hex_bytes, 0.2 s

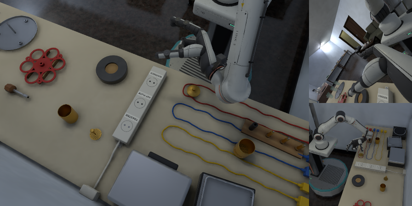R 21 616 544, -93 9 35, 35 2 94, 136, tips 21 -16 175, 33 148 177, 9 149 178, -15 57 97, -31 54 93. Camera 859, -4 90 42, 100 4 0

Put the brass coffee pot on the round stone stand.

80080080080080080000080080080080E7E580D80080080080D7FD7EC80E8107D3
